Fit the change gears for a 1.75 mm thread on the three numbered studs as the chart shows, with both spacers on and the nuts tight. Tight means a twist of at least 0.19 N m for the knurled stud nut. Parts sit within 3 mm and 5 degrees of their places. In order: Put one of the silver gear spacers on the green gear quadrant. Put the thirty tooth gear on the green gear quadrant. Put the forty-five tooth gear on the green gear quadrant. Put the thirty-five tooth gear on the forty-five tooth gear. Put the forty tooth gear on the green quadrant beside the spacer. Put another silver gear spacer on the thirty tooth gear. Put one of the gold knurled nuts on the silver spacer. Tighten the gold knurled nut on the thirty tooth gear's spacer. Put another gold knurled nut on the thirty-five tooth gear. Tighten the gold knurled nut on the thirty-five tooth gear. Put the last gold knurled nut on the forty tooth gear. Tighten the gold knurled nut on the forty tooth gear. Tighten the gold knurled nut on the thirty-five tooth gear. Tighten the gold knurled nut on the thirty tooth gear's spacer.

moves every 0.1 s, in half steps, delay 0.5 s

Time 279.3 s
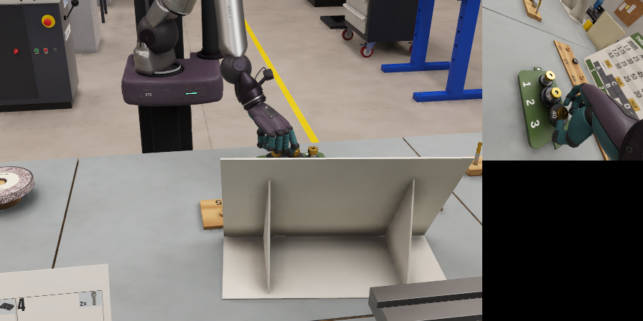C527 R523663569500600500580500441019t517523607i517571608m506544574r490540566l479539559e488536627

R498498504t500505498i500495498m500500499r500500499l500500499
Rt500511500i501489500m500500501r499500500l500499500
Rt500504499i500496499m500500499r500500499l500500499
Rt501509497i502492497m500500497r500500497l500500498
Rt502515493i503487492l501500497
Rt502515493m500500497r500500497l501501497
Rt502518492i503484492m500500497r500500497
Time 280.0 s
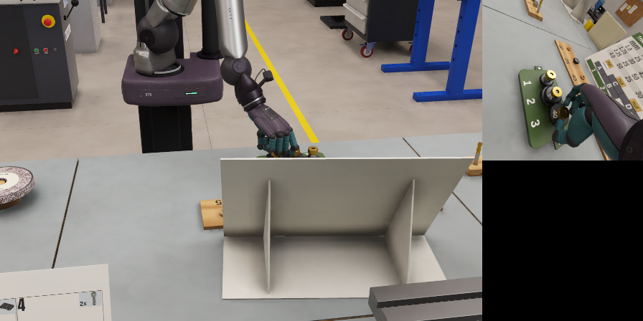C527 R523664569500600500581500441016t517525606i517569607m506544574r490540566l479539559e488537626

Ri502483492m500500497l501501498
Rm500500497r500500497l500500498
Ri501483491m500500497l500500498
Rm500500497r500501497l500500498
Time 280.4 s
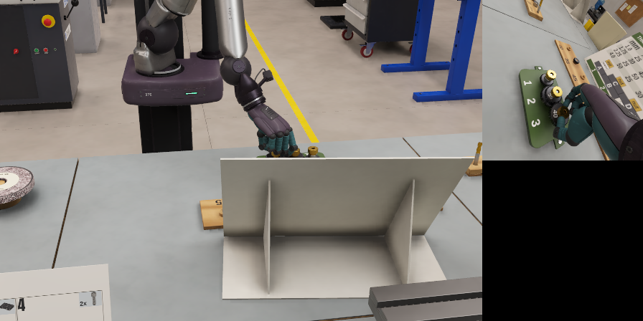C527 R523664569500600500581500441010t518529606i518565607m506544571r490540563l478539557e488537626

R498500500500512500500
R498500500500526500500m500500497r500501498l500501498
R498500500500536500500
R498500500500540500500
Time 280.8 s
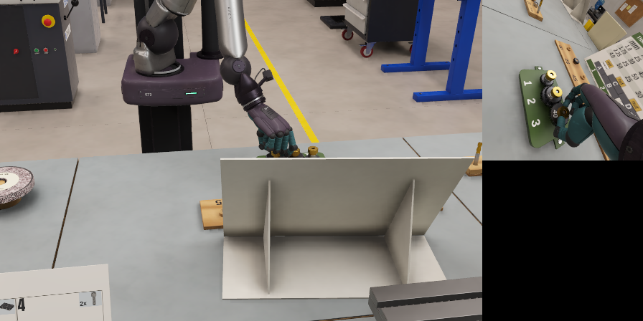C527 R523664569500600500581500441009t517530606i517565608m506544568r490540560l479540555e488537626

R496500500500540500500t504519491m500501499r499501499l500501499
R496500500500540500500
R496500500500538500500
R496500500500538500500
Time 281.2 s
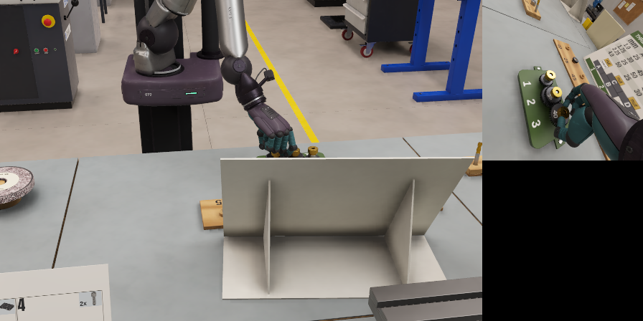C527 R523664569500600500578500437009t516530606i517565608m506544565r490541558l479540552e488536627

R496500500500536500500
R496500500500536500500
R496500500500536500500
R496500500500536500500
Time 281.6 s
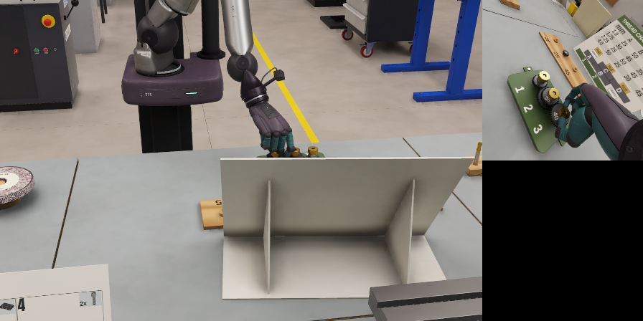C527 R523664569500600500563500422010t515530607i518564608m506545563r490542556l478542551e492537633

R496500500500536500500
R494500500500536502500t507519490r500501499
R494500500500536502500
R494500500500534502500
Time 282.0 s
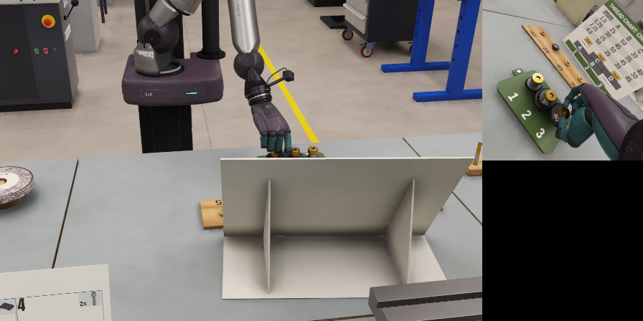C527 R523664569500600500547500412010t514530607i518564608m506545563r490542556l478542551e495539639

R494500500500526500500
hold
hold
hold
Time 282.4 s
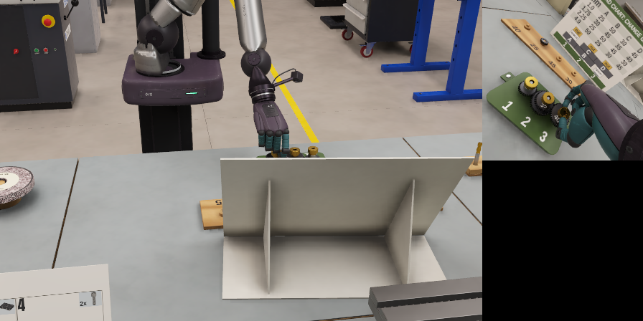C527 R523664569501600500530500405010t513530607i518564608m506545563r490542556l478542551e499541645

Rt509519490
hold
R498498500500500500500
hold
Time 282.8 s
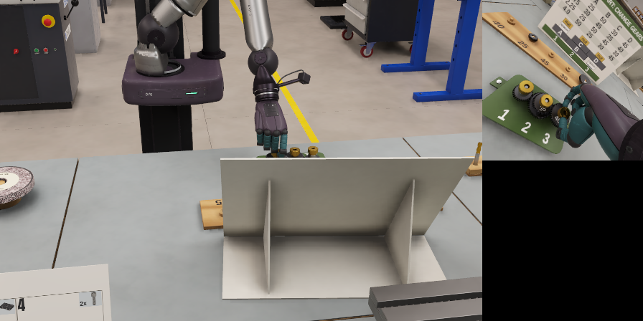C527 R523664569500600500516500401010t513530606i519564608m506545563r490543556l478542551e501543649

hold
hold
R498498500500500500500t510519490i502484491
hold
hold
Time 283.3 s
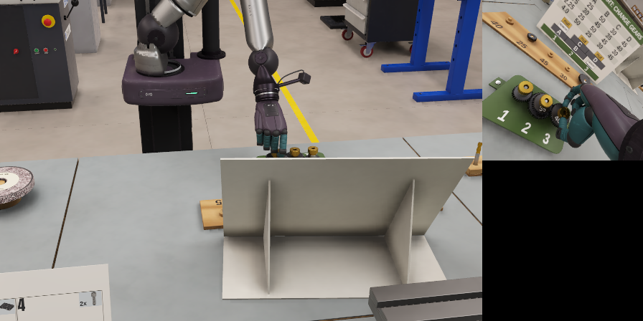C527 R523664569500600500515500401010t513530607i519564608m506545563r490543556l478542551e501543650

hold
Rt507514493i501488494
Rt502504499i500496499
Rt500499500i500501500
Rt499496501i500504500
Rt500494501i500506500m500500501r500500501
R500500502t502493501i499506500m500499505r500499502l500499501
Rt503496499m500500506r500498506l501498505
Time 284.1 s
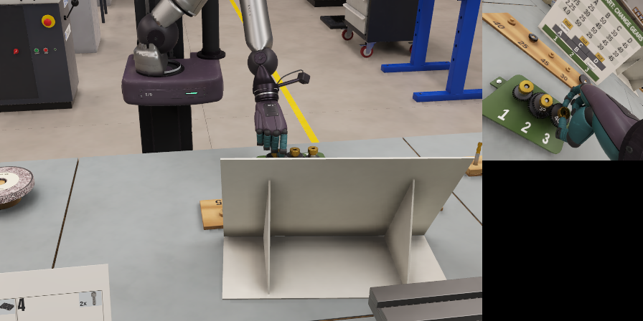C527 R523664569500600500517500401010t514530607i519564608m506545563r490543556l478542551e501543649

Rt503499499i499501500m500500506r500499504l500498504
Ri499500500m500500506r500499507l501498506
Rm500499505
Rm500499504r500499505l501500504
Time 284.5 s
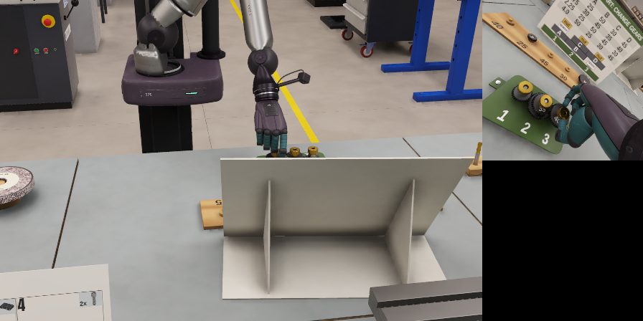C527 R523664569501600500516500401017t513525608i519569608m506545563r490543556l478542551e501543649

Rm500500502r500500502
hold
hold
R498490500500502500500
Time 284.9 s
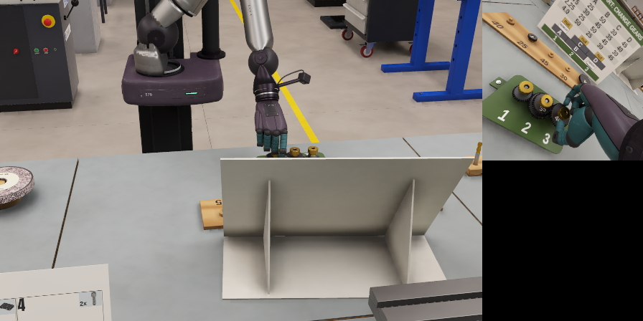C527 R523664569500600500516500401020t516522607i517571608m506544571r490541563l478539557e501543650

R498480500500500500500
R504474500500488500500
R508474502500472500500
R514478503500460500500
R516484503500454500500
R522488503500452500500
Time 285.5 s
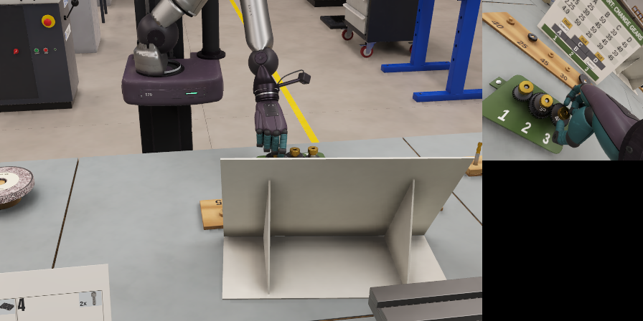C527 R523664569500600500516500401020t516523607i517571608m506544574r490540566l479539559e501543650

R524492503500452500500
R524494503500452500500
R524498503500452500500
R524502503500452498500
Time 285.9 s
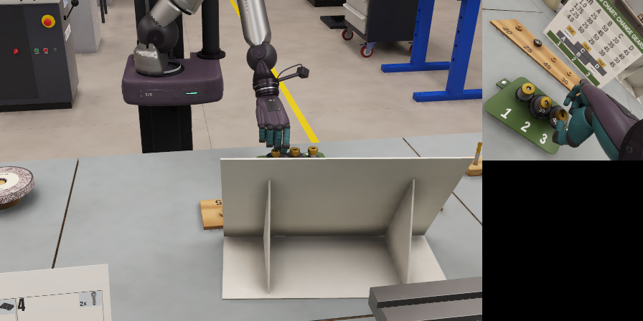C527 R524660570500600500526500403020t516523607i517571608m506544574r490540566l479539559e496539647

R522508503500452498500
R520512503500452498500
R516516503500456498500
R512520503500468498500
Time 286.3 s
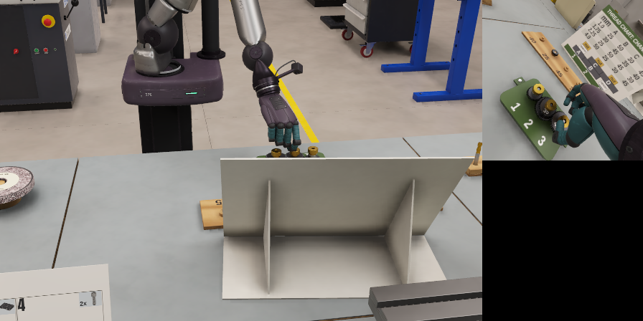C527 R528659570499600500550500414020t516523607i517571608m506544574r490540566l479539559e490535638

R508524504
R504520504502492500500
hold
hold
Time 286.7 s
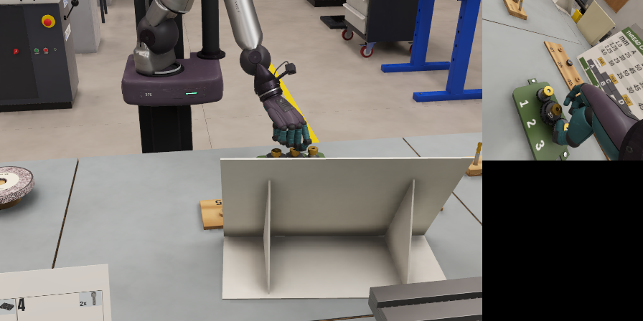C527 R532660570499600500571500430020t516523607i517571608m506544574r490540566l479539559e484534627

hold
hold
R500498502i500499500
R500496502498500498500t500504499i500496499m500500499
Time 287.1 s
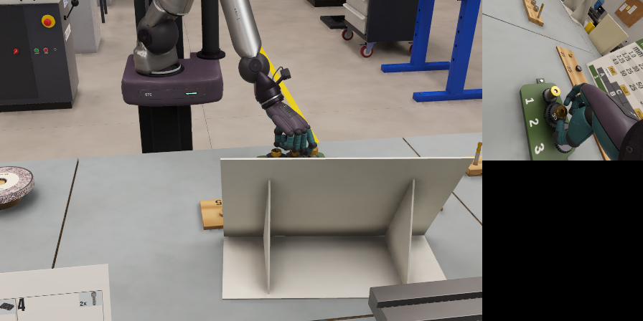C527 R534664570500600500580500440020t516523607i517571608m506544574r490540566l479539559e484536621

Rt501505500i501495500m500500501
R500498502t501510500i501495500m500500501
Rt501507497i501493497m500500498r500500498l500500499
Rt500496500i500496500m500500499r500500501l500499500
R500498502500500500500t500497499i500498500
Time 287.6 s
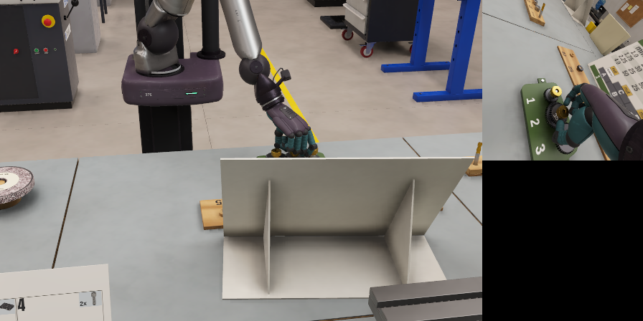C527 R534664570500600501581501441019t516523607i517571608m506544574r490540566l479539559e484536620

Rt500505498i501493498m500500499r500500499l500500499
Rt501515495i502487493m500500497r500500497l501500497
Rt502517493i503484491
Rm500500497r500500497l501501497
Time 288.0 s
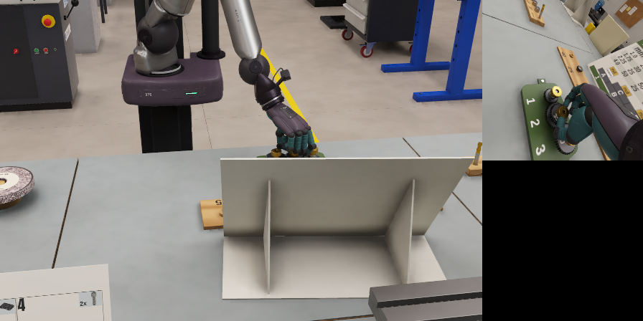C527 R534664571500600500581500441010t517529606i518565607m506544573r490540565l479539559e485536620

Rt502518492i504482490m500500497r500500497
Rm500500497l501501498
Rm500500497r500500497l500500498
Ri504481489m500500497l500500498
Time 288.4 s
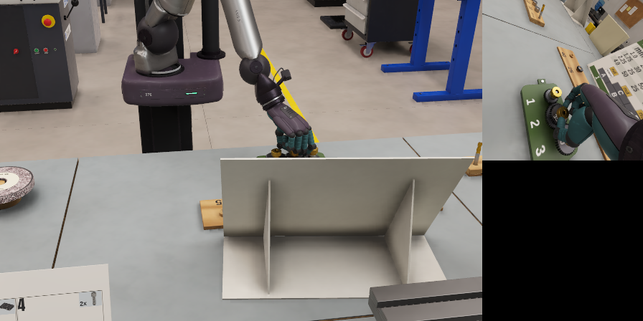C527 R535664570500600500581500441010t517528606i518563607m506544571r490540564l479539557e485536620

R498500500500502500500
R498500500500514500500m500500497r500501497l500501498
R498500502500526500500
R498500502500536500500
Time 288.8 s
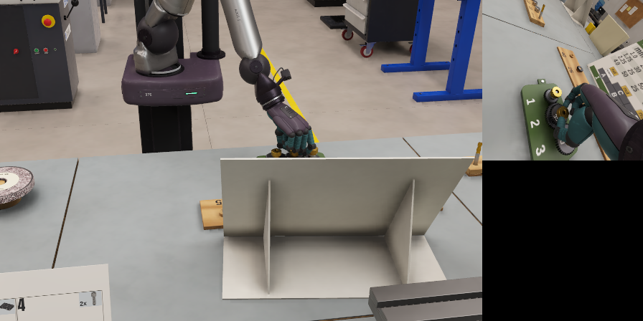C527 R535664571500600500581500441009t517529606i518564608m506544568r490540561l479540555e484536620

R498500502500540500500m500501499r500501499l500501499
R498500502500540500500
R498500502500538500500
R498500502498538500500r499501499
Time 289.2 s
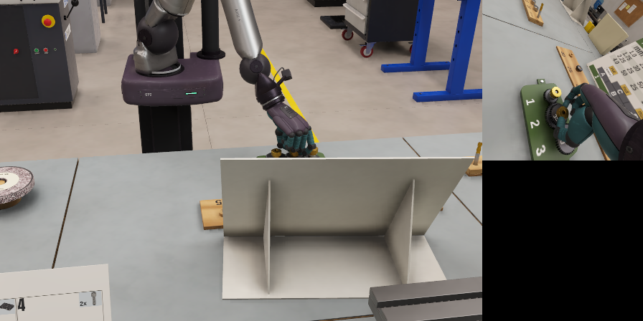C527 R534664571500600500579500438009t517529606i518564608m506544564r490541558l479540552e485536621

R498500500498538500500
R498500500500538500500
R498500500500536500500
R498500500500536500500
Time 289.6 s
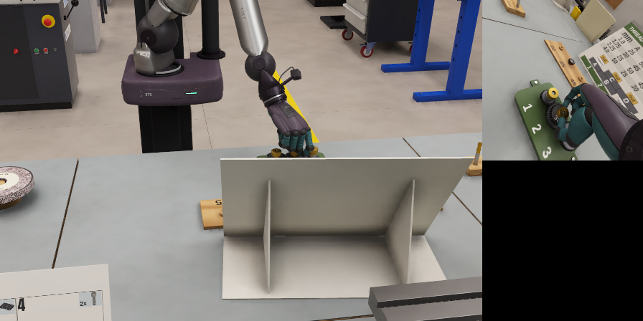C527 R535664571500600500564500424010t516529606i518564608m506545563r490542557l478542551e491537629

R498500500500536500500
R498500500500536500500
R498500500500536500500
R498500500500534500500
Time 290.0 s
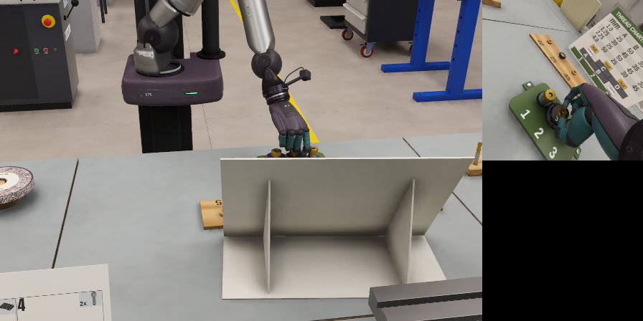C527 R534664571500600500548500412010t515529606i518564608m506545563r490542556l478542551e497540639

R498500500500532500500
R498500500500524500500t506517491r500501500
hold
hold
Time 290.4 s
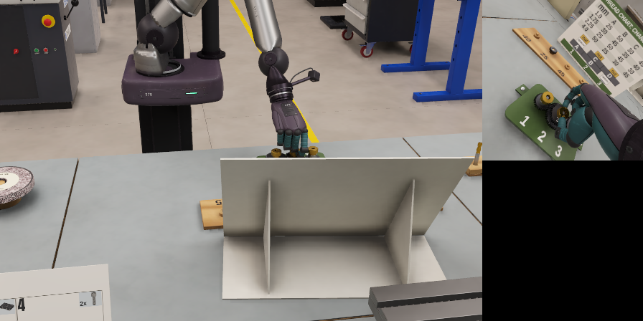C527 R534664571500600500531500405010t515529606i518564608m506545563r490542556l478542551e501543646

hold
hold
R498500500500514500500
R498500500500524500500
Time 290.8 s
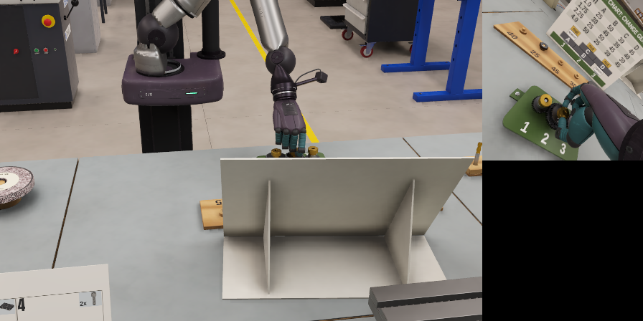C527 R535664571500600500516500401010t514529606i518564608m506545563r490543556l478542551e504546652

R498500500500534500500
R498500500500536500500e519524523
R498500500500528500500
Rt508518491i503481490
hold
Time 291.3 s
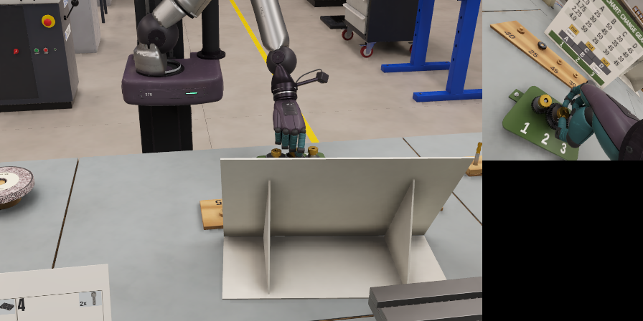C527 R534664571500600500514500401010t514529606i518564608m506545563r490543556l478542551e504547653

R498500500
hold
hold
R498500500500512500500
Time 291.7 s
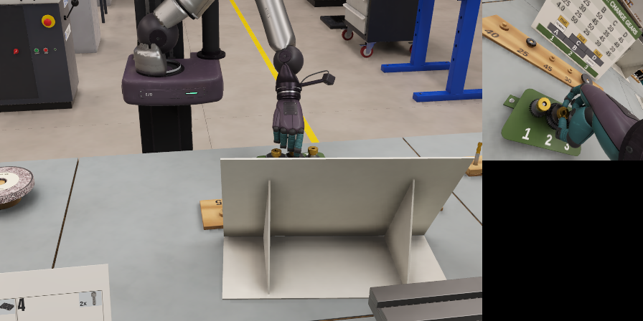C527 R534664571500600500497500400010t514529606i519564608m506545563r490543556l478542551e507550656

R498500500500524500500
R500500500500534500500
R500500500500534500500
R502500500500526500500
hold
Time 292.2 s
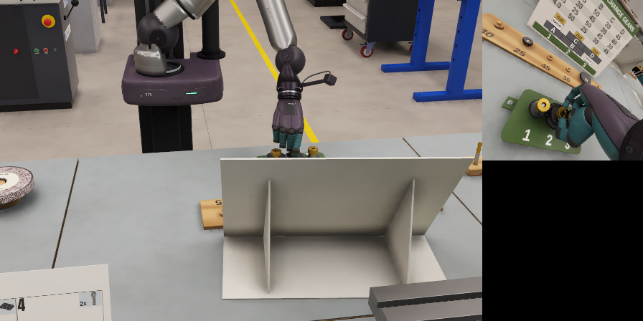C527 R534664571500600500494500400010t514529607i518564608m506545563r490543556l478542551e507550657

hold
Rt510518490i504483490
hold
hold
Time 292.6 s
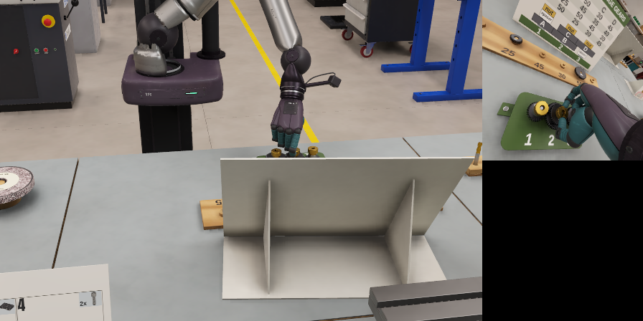C527 R534664571500600500479500402009t514529607i518563608m506545563r490543556l478542551e509553658

R502500500500510500500
R502500500500516500500
R502500500500520500500
R502500500500522500500
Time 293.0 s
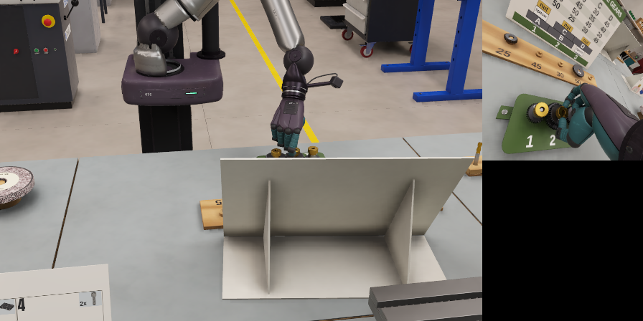C527 R534664571500600500475500403009t514529607i518563608m506545563r490543556l478542551e510554659

hold
hold
hold
hold
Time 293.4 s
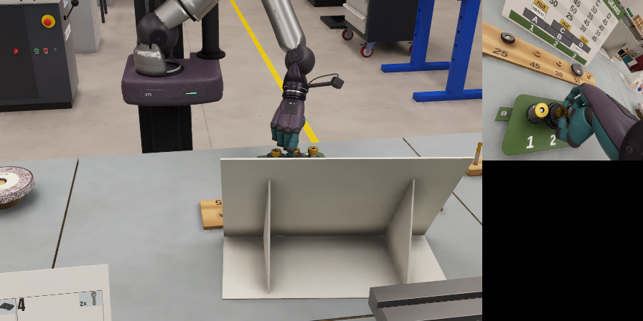C527 R534664571500600500471500404009t514529607i518563608m506545563r490543556l478542551e510554659

R498500500500500500500
hold
hold
hold
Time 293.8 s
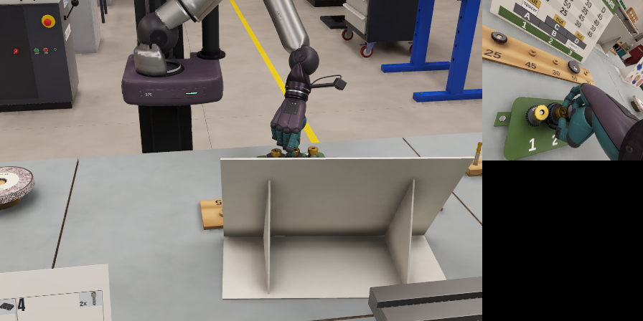C527 R534664571500600500464500407010t514529607i518563608m506545563r490543556l478542551e511556660

R498498500500500500500
Rt510519490
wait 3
Rt507515493i502487493
Rt501505498i500495498
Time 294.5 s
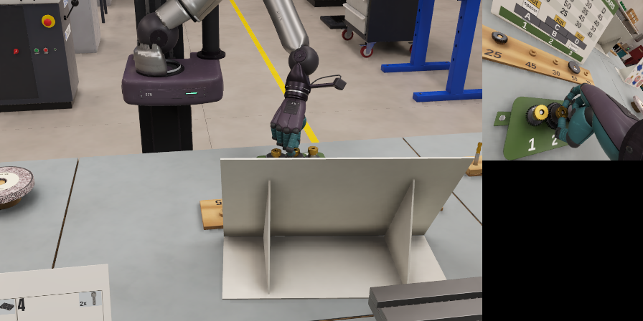C527 R534664571500600500465500406010t515529607i518563608m506545563r490543556l478542551e511556660

Rt499499500i500501500
Rt498497500i499503500
R498500500t499494500i500505500
Rt500492500i499508499m500499505r500498503l500498504
Rt500496499i499506499m500498507r500497504l500499503
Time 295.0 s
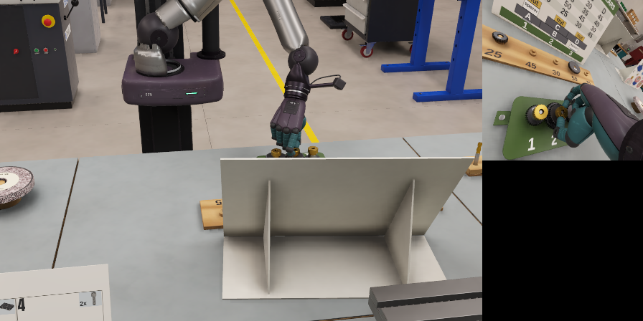C527 R534664571500600500466500406010t518529607i519563608m506545563r490543556l478542551e511556660

Rm500498508r500499505l501498506
Rt501502499i499500500m500500506r500500503l501499504
Rm500501504r500500502l500500503
Ri500499500m500501503r500500502l500500502
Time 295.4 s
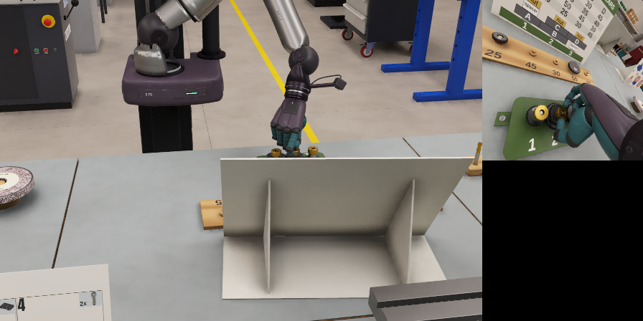C527 R534664571500600500465500406016t516525607i518567608m506545563r490543556l478542551e511556660

Rr500500502
Rr500500502
Rr500500502l501500501
Rr500500502l501500501
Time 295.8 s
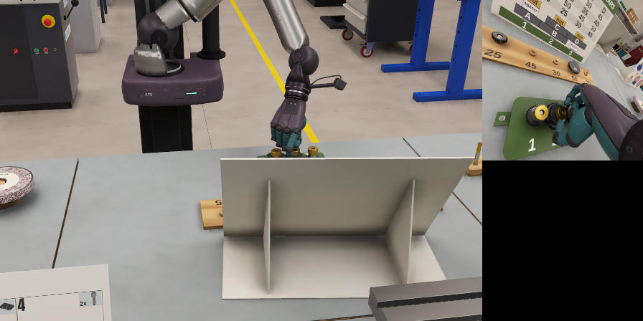C527 R534664571500600500465500406020t516522606i517572608m506543572r490541562l479539557e511556660

R500496500
R502490500500504498500r500499501
R506484500500496498500
R506482500500482498500
R508482500500466500500
R508482502500458500500
R510484502500454500500
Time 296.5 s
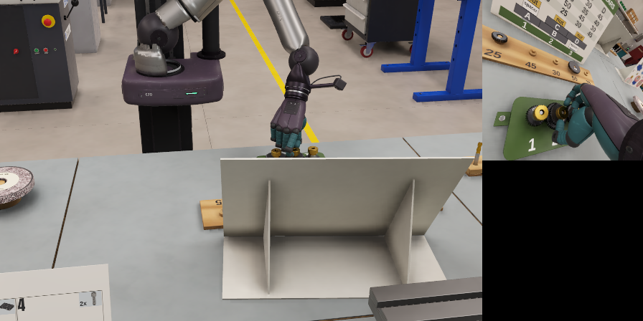C527 R534664571500600500465500406019t517523606i517571607m506543574r490541565l479539559e511556660

R512486503500454500500
R514488503498452500500
R516490503498452500500
R516492503500452498500
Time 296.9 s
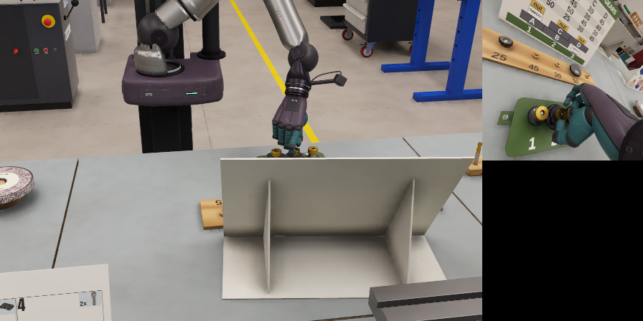C527 R535661571500600500472500404019t517523606i517571607m506543574r490540566l479539559e509553660

R516494503500452498500
R516496501500452498500
R518498501500452500500
R516500503500454500500
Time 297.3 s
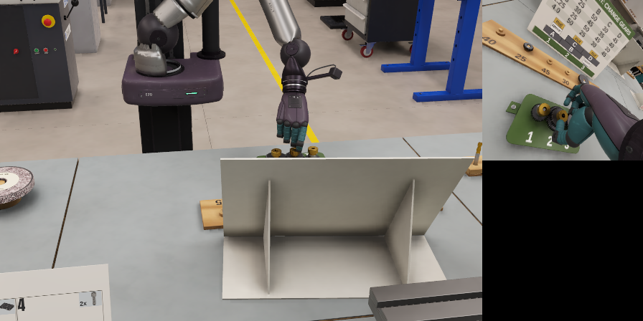C527 R537659571500600500497500400019t517523606i517571607m506543574r490540566l479539559e505548657

R518502503500454500500
R516504503500452498500
R516506503500452498500
R514508503500452498500
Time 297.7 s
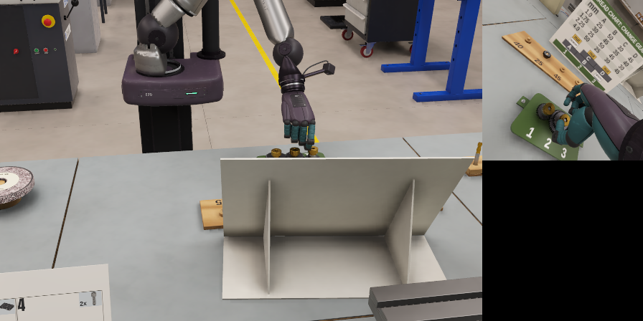C527 R540659571500600500523500403019t517523606i517571607m506543574r490540566l479539559e501543651

R514508503500452500500
R512510503500452500500
R510512500500452498500
R506514500500462498500
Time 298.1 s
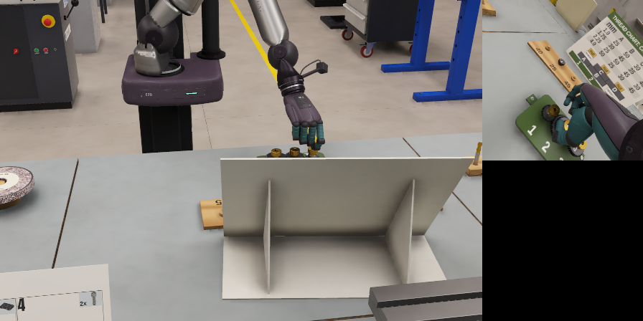C527 R543659572500600500547500412019t517523606i517571607m506543574r490540566l479539559e496540642

R504516500500474498500
R502514502
hold
hold
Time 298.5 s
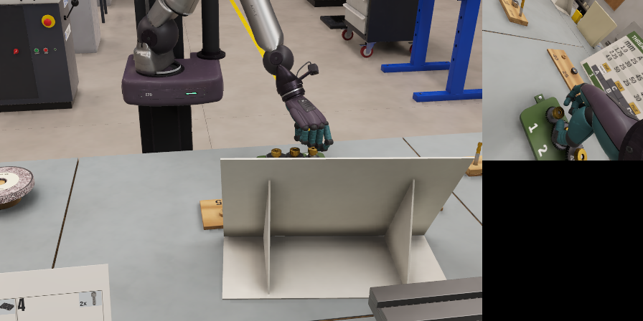C527 R545661572499600500569500427019t517523606i517571607m506543574r490540566l479539559e490537629

R498500502
hold
hold
R496498504t500501500i500498500
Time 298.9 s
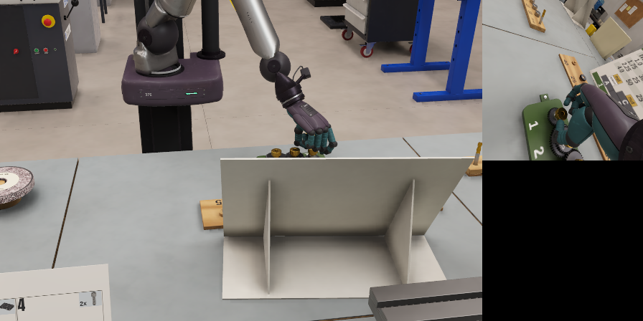C527 R547664572500600500580500440019t517523606i517571607m506543574r490540566l479539559e486538618

R494498506t500505499i501495498m500500498r500501499l500500499
Rt500510500i501490500m500500501r500501500l500500501
Rt500505500i500497499m499500500l501500500
Rt501508497i501493497m500500498r500500498l500500498
Rt502514494i503488493r500500497l501500497
Rt502515493i503486493m500500497
